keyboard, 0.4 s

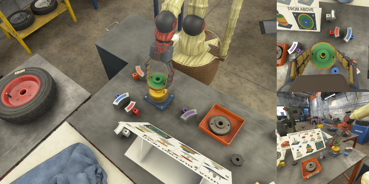R -4 776 604, -18 94 -30, -86 0 50, 99. Camera 935, -10 81 57, 99 12 0

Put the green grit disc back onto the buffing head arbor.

> f34 x10
